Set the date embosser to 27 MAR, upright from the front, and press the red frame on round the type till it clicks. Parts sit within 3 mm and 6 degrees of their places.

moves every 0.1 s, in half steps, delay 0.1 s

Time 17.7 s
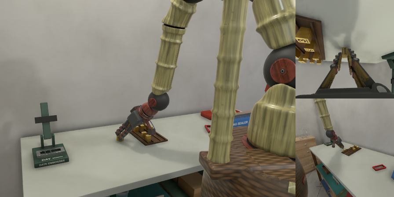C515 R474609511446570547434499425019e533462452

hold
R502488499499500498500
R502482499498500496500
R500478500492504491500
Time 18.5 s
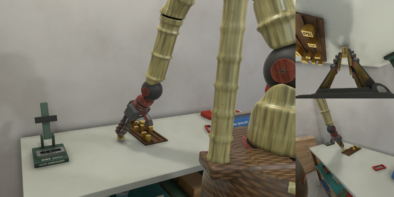C515 R473606511462584539428500430019e532454448

R494484501471502473500
R495486502470502476500
R495486504466510473500
R496484506466518471500
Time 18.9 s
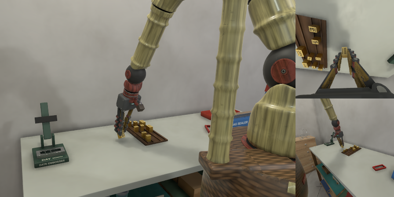C515 R472604512483597518426499433019e528455452

R497484508469530474500
R499488507472540480500
R503492507475546487500
R506494508476548491500
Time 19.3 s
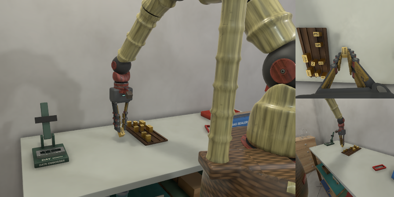C515 R471602514502600496411500454019e523463459

R508498508477550493500
R508502508476550495500
R505504507477550497500
R504504505476550500500
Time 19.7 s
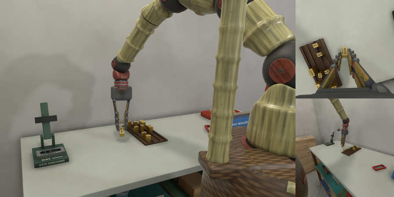C515 R472602516502597477400499490019e524471467

R505506502475548502500
R507506501476548504500
R507506501476550506500
R506506499475550509500
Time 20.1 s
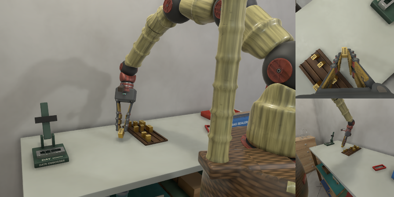C515 R473605517489591460404500527019e529478475

R508506499477548512500
R509506500480548513500
R510506498480550515500
R509506496483548516500
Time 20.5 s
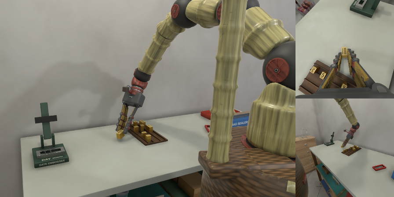C515 R474607517465582454420500561019e537480480

R507506497485542515500
R507504497489534514500
R507508497493522509500
R505508498496514506500
